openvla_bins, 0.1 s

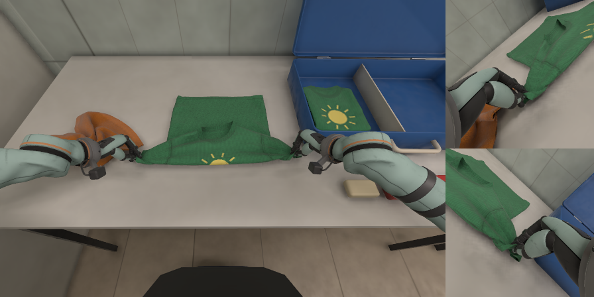R 205 10 556, -20 48 86, -17 -88 45, 0, tips 11 36 104, 18 39 104, 3 39 106. L -245 26 545, 26 53 81, -24 85 -47, 0, tips 12 -45 100, 20 -48 107, 4 -33 99. Base. Head 0 44. Camera 497, 0 -55 -83

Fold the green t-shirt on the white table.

128 130 128 127 128 128 1 128 128 128 128 128 128 128 128 128 128 130 128 128 128 128 0 128 128 128 128 128 128 128 128 128 128 128 128 128 128
